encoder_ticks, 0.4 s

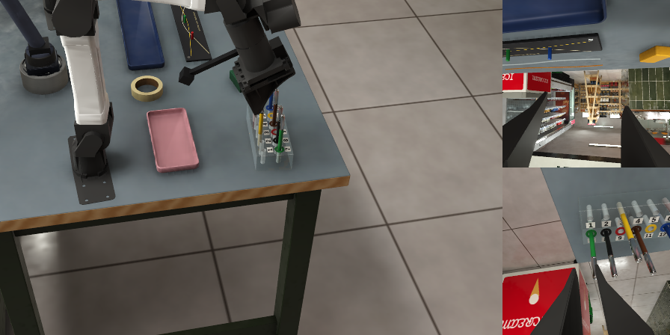R joints -15 -1 97 62 87 -12, 368 -383 165, 39 -5 -92, 6 100 -3, 19. L joints -21 -56 155 29 60 -33, 284 317 102, 82 -22 -53, 36 92 17, 75. Camera 21 -1374 1025, 24 68 -70, 96 -29 5
1877,2033,3146,2753,3040,1915,19,1812,1415,3810,2372,2732,1675,75

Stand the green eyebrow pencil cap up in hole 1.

1885,2103,3109,2715,3030,1934,19,1812,1415,3810,2372,2732,1675,75
